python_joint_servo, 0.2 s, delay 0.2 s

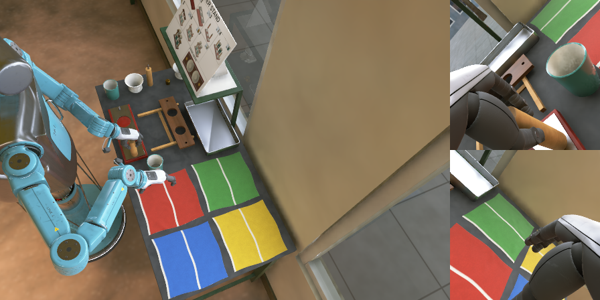R joints 86 81 -95 134 49 -62 63, 403 -317 263, 0 0 -100, 100 0 0, 96, tips 15 -12 123, 21 106 124, 4 106 125. L joints 24 4 -63 105 -14 -95 61, 375 -26 113, 2 2 -100, -100 0 -2, 19, tips 17 -30 124, 17 -63 124, 5 -65 125. Torso joints 429. Base. Camera 312 -867 1500, 28 42 -86, 92 -39 10
right.servo_j([1.507, 1.420, -1.655, 2.333, 0.850, -1.089, 1.103])
right.gripper.move(0.096)
right.move_thumb(0.015, -0.012, 0.123)
right.move_index(0.021, 0.106, 0.124)
right.move_middle(0.004, 0.106, 0.125)
left.servo_j([0.426, 0.063, -1.099, 1.835, -0.240, -1.655, 1.061])
left.gripper.move(0.019)
left.move_thumb(0.017, -0.030, 0.124)
left.move_index(0.017, -0.063, 0.124)
left.move_middle(0.005, -0.065, 0.125)
torso.move(0.429)
base.move(0.000, 0.000, 0.000)

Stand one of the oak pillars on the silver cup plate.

right.servo_j([1.509, 1.420, -1.654, 2.334, 0.851, -1.091, 1.102])
left.servo_j([0.427, 0.067, -1.097, 1.842, -0.236, -1.667, 1.053])
left.gripper.move(0.017)
left.move_thumb(0.017, -0.029, 0.124)
left.move_index(0.017, -0.063, 0.125)
